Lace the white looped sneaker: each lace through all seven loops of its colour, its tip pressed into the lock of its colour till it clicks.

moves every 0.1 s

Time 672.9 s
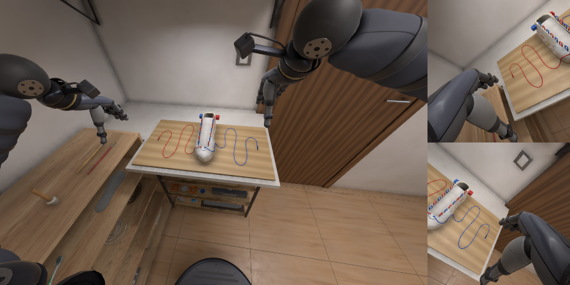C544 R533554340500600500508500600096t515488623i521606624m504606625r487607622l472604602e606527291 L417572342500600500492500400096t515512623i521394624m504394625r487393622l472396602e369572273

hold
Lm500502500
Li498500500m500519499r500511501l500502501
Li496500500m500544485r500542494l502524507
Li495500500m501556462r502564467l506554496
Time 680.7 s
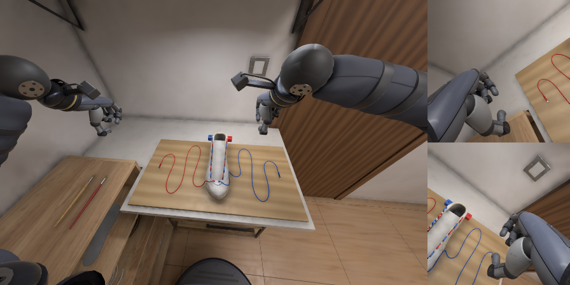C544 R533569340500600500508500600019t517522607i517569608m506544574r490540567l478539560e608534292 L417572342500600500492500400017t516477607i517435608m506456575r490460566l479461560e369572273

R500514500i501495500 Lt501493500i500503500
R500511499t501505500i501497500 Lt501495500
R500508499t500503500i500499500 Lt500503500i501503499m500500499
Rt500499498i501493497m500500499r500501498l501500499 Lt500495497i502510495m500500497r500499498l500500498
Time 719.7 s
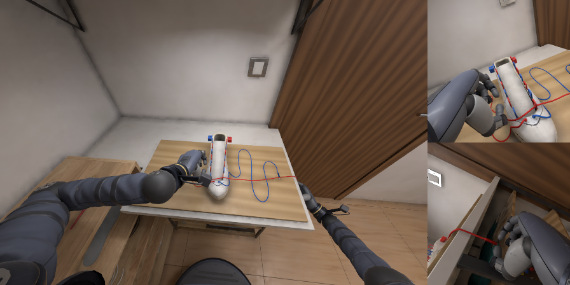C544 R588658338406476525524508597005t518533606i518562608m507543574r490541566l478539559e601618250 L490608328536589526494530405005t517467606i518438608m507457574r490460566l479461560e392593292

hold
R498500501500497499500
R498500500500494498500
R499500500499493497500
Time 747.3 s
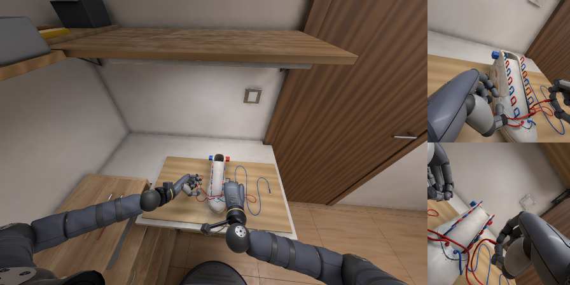C544 R514644328516577562486439578000t517537606i519553608m507545563r489543556l478542551e589624257 L484649331585553498499497400005t517467606i518438608m507457574r490460566l479461560e379598267

R471505504499498499500e475507509
R472503504e475507508
R473502504e474506507
R473503504e475506507
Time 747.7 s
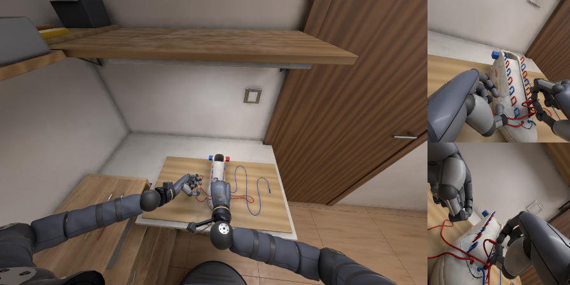C544 R502646330516577562484440578000t517537606i519553608m507545563r489543556l478542551e578627260 L484649331585553498499497400005t517467606i518438608m507457574r490460566l479461560e379598267

R474502504e475504506
R476502503e477503505
R482501502
R489501502
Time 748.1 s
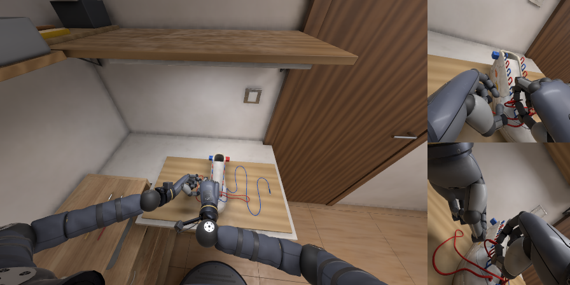C544 R492647331516577562484440578000t517537606i519553608m507545563r489543556l478542551e568628262 L484649331585553498499497400005t517467606i518438608m507457574r490460566l479461560e379598267

R495501501
hold
hold
hold
hold
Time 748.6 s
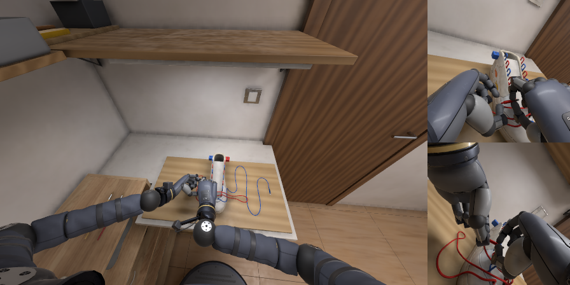C544 R491647331516577562484440578000t517537606i519553608m507545563r489543556l478542551e567628263 L484649331585553498499497400005t517467606i518438608m507457574r490460566l479461560e379598267

L502500500
L504500500
L507501499500500499500
L509502499
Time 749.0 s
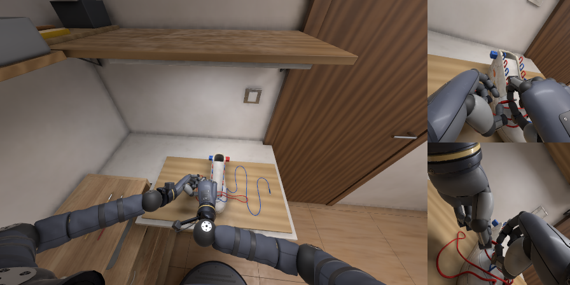C544 R491647331516577562484440578000t517537606i519553608m507545563r489543556l478542551e567628263 L486649331585552498499497400005t517467606i518438608m507457574r490460566l479461560e380600267

L508501499
L506500500
L503500500
hold
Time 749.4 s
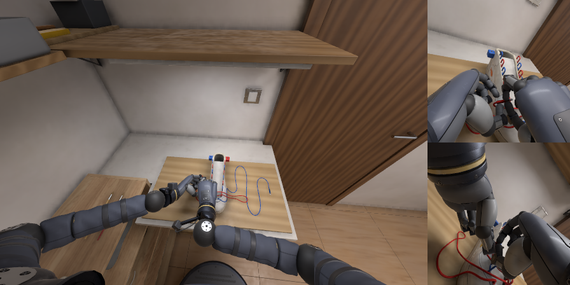C544 R491647331516577562484440578000t517537606i519553608m507545563r489543556l478542551e567628263 L488649331585552498499497400005t517467606i518438608m507457574r490460566l479461560e381601268

hold
Lt500497500i500504500
Li500505500
Lt500497500i501505500
Lt500497500i501506500
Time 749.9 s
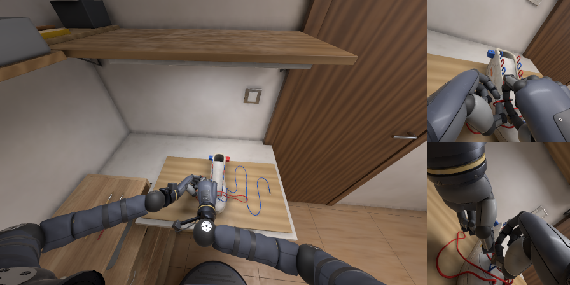C544 R491647331516577562484440578000t517537606i519553608m507545563r489543556l478542551e567628263 L488649331585552498499497400000t517465606i518443608m507457574r490460566l479461560e381601268

Li501505500
Li500505500
Lt500501499i500501499
Lt501499498i501502497m500500497r500500497l500500498
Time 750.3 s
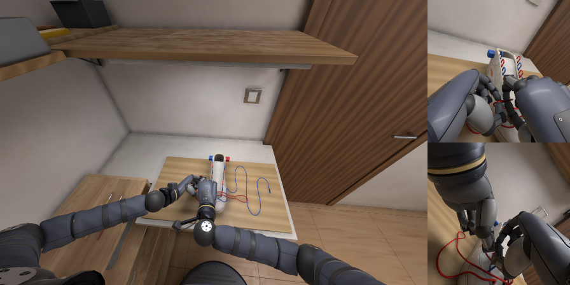C544 R491647331516577562484440578000t517537606i519553608m507545563r489543556l478542551e567628263 L488649331585552498499497400000t517465607i519446609m507457574r490460566l479461560e381601268

Li501502497
Lt501496499i501504499m500500497r500500497l500500497
Li500503500m500500497r500500497
Lt500497499m500500497r500500497l501500498
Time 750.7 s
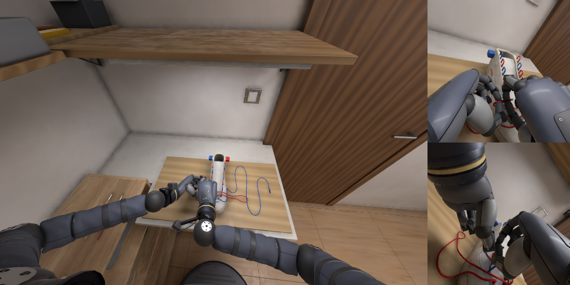C544 R491647331516577562484440578000t517537606i519553608m507545563r489543556l478542551e567628263 L488649331585552498499497400000t518464606i519447608m507456570r490460562l479460556e381601268

Li500503498m500500497l501499498
Rt500503500 Lr500499498l500499498
Rt500501500i500498499
Rt500499500i500501500
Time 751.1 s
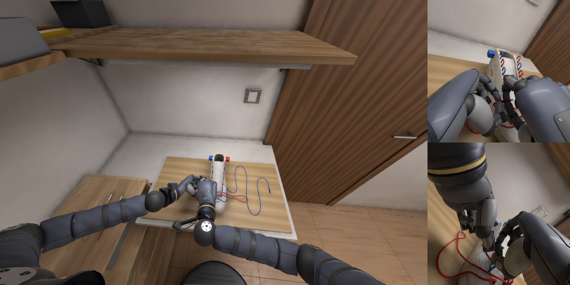C544 R491647331516577562484440578000t517537606i519553608m507545563r489543556l478542551e567628263 L488649331585552498499497400000t518464606i519447608m507456568r490459560l478459554e381601268

Rt500498500i500503500 Lr500499500
Rt500496500i500504500
Rt500495500i499505500
Ri499506500m500499505r500498504l500499504
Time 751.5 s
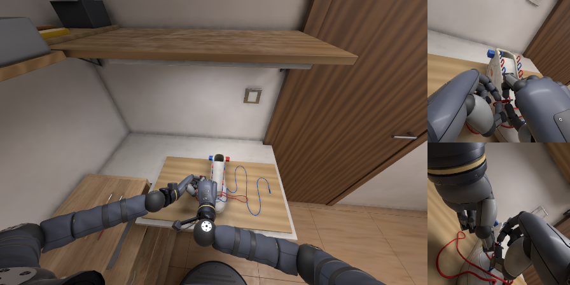C544 R491647331516577562484440578004t517532606i519557608m507545563r489543556l478542551e567628263 L488649331585552498499497400000t518464606i519447608m507456568r490459560l478459554e381601268

Rt500499500m500500506r500499504l500499503
Rm499500507r500498507l501498506
R501499500m499500506l501500503
R503497500m500500502r500500504l500500503
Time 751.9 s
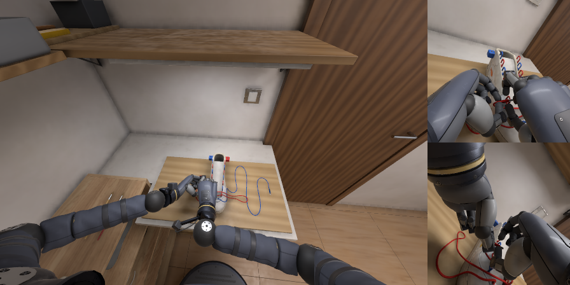C544 R491647331516577562484440578005t517532606i518561608m506544571r490540563l478540556e567628263 L488649331585552498499497400000t518464606i519447608m507456568r490459560l478459554e382601268

R507495499500500501500m500500502r500500502l500500502 L500502500
R510494499m500500502r500500502 L500504500
R510495500497499505500 L500508500
R509498502494499510500m500500502r500500502l501500501 L500511500500500501500
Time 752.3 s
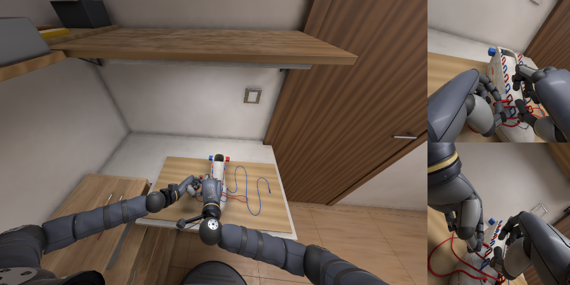C544 R495645331511579560486442580005t517532606i518561608m506544573r490541565l478540558e571628262 L488652331585552498499497400000t518464606i519447608m507456568r490459560l478459554e382602267

R508501503492499513500 L500512501
R508502504491498515500 L500511503500500501500
R508502504491498517500l500499501e520495499 L501507505
R508502504491498517500 L502503506
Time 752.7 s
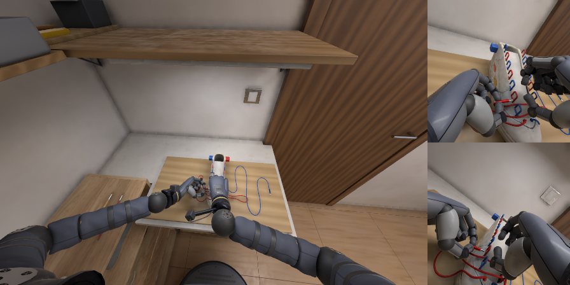C544 R497646333490587549497451587005t517532606i518561608m506544574r490541566l479539559e578626261 L488656332585553498499497400000t518464606i519447608m507456568r490459560l478459554e384604268

R507503505491498515500 L503500505
R506506503492498512500 L502500503
R503509501496499508500
R501511500
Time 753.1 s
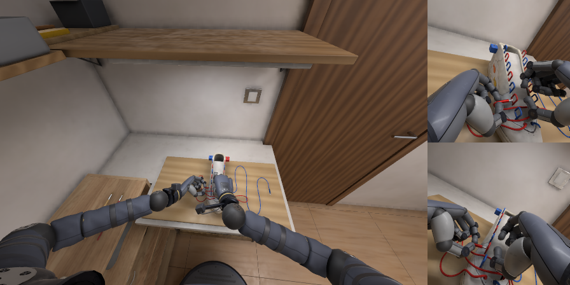C544 R498649333476588541502459591005t517532606i518561608m506544574r490541566l478539560e584625259 L489656333585553497499497400000t518464606i519447608m507456568r490459560l478459554e385605269

R500511500 L500499500
R500508500499500500500
R500505500
R500501500500500500500
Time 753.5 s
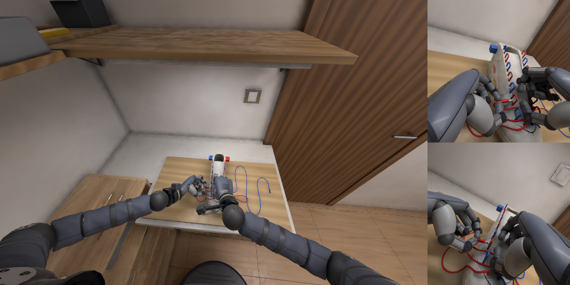C544 R499652333476588540502459591005t517532606i518561608m506544574r490541566l478539560e584625258 L489656333585553498499497400000t518464606i519447608m507456568r490459560l478459554e385604269

R500500500
hold
hold
R499500500 L501500500500499499500
L502499500500498497500
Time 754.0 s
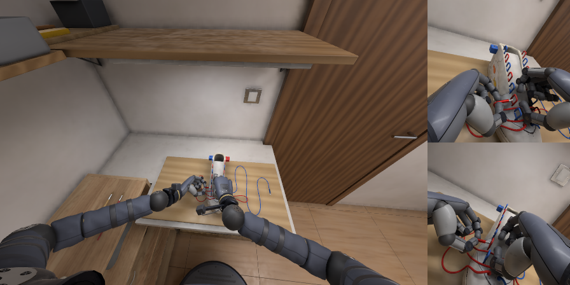C544 R498652334476588540502459591005t517532606i518561608m506544574r490541566l478539560e584625258 L489656333585552498500497400000t518464606i519447608m507456568r490459560l478459554e385605269

L504498499500498496500
R499500500 L506497499
L508497499500499499500
R499500500 L509497500
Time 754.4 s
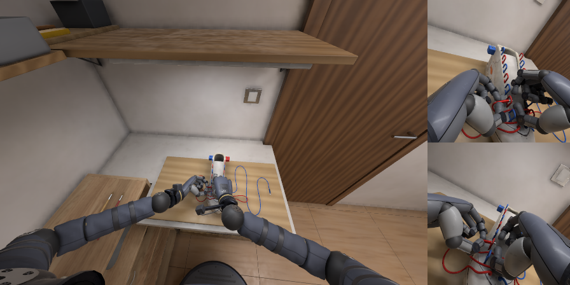C544 R498652334476588540502459591005t517532606i518561608m506544574r490541566l478539560e583626258 L492654333587549500502497400000t518464606i519447608m507456568r490459560l478459554e387608267

R499500500 L508498499
R499500500 L505498499
L502499499
L501499500
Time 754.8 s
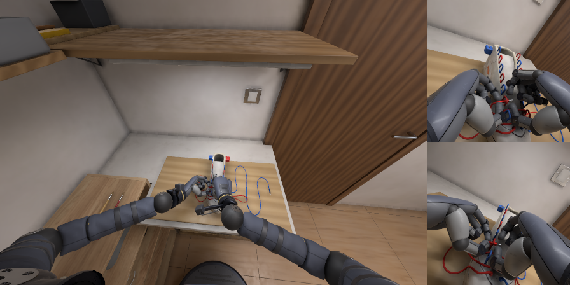C544 R498652334476588540502459591005t517532606i518561608m506544574r490541566l478539560e583626258 L494654333587549500502497400000t518464606i519447608m507456568r490459560l478459554e388609267

Le499497504
hold
hold
hold
Rt500504500i500496500
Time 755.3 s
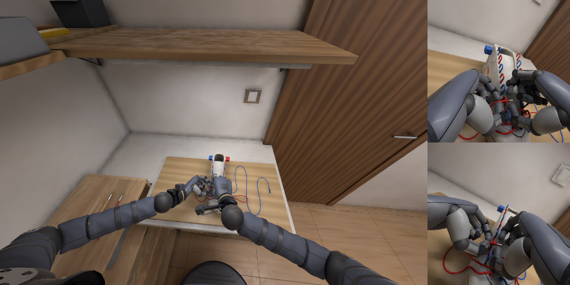C544 R498652334476588540502459591005t517532606i518561608m506544574r490541566l478539560e583626258 L494654333587549500502497400000t518464606i519447608m507456568r490459560l478459554e387608268

Rt500505500i500495500
L500500500
Ri500495500
Ri500495500
